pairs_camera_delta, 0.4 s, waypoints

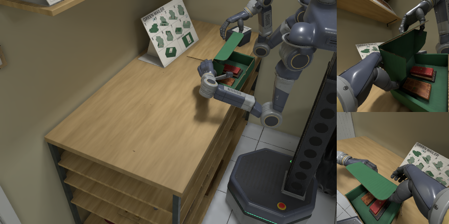R 310 -370 1547, -16 93 34, -98 -20 9, 51, tips 14 14 124, 21 79 126, 4 79 125, -12 79 122, -28 82 109. L 224 -206 1548, 36 4 93, 32 93 -16, 47, tips 14 -15 124, 21 -77 125, 4 -77 125, -13 -78 122, -28 -80 109. Base. Camera 1762, 0 -77 -64

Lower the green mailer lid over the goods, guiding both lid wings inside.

R: position x=-28 y=+48 z=-19 rotation rx=+4.0 ry=+10.6 rz=-2.0 grip=-2 thumb thumb_x=+4 thumb_y=+2 thumb_z=+0 index index_x=+0 index_y=+0 index_z=+0 middle middle_x=+0 middle_y=+0 middle_z=+0 ring ring_x=+0 ring_y=+0 ring_z=+0 little little_x=+0 little_y=+0 little_z=+0 | L: position x=+0 y=+0 z=+1 rotation rx=+0.1 ry=+0.0 rz=+0.0 grip=-14 thumb thumb_x=+2 thumb_y=-3 thumb_z=+0 index index_x=+0 index_y=+1 index_z=+0 middle middle_x=+0 middle_y=+0 middle_z=+0 ring ring_x=+0 ring_y=+0 ring_z=+0 little little_x=+0 little_y=+0 little_z=+0 | base forward=+0 left=+0 turn_left=+0.0
